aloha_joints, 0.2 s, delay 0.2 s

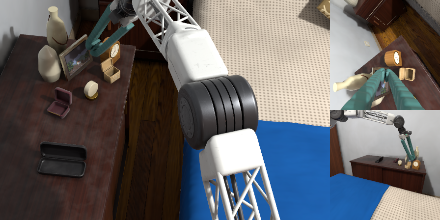R joints 68 56 46 20 50 -129, 656 -1184 112, 43 -34 -84, -66 51 -55, 0. Torso joints 186. Camera 383 8 1154, 1 -67 -75, -99 -8 6
[1.187, 0.978, 0.805, 0.356, 0.870, -2.257, 0.00, 0.186]

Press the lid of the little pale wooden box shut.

[1.189, 0.981, 0.814, 0.393, 0.838, -2.297, 0.00, 0.186]
